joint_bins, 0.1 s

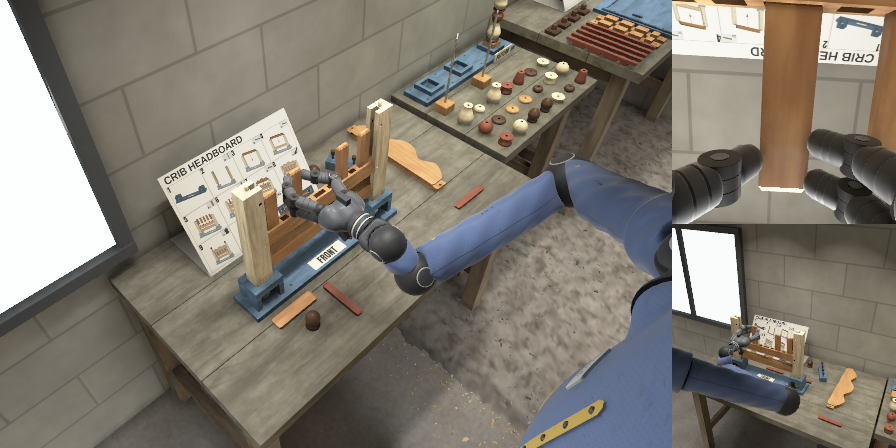R joints 44 49 -82 122 73 -47 -70, 831 -246 1039, 100 -8 0, 8 100 0, 29, tips 0 -26 176, 15 25 177, -15 25 177. Torso joints 729. Base. Camera 198 408 1889, 42 -53 -74, -78 -63 1

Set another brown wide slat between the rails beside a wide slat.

126 127 129 126 127 130 129 23 128 128 128 128 128 128 128 128 128 128 128 128 128
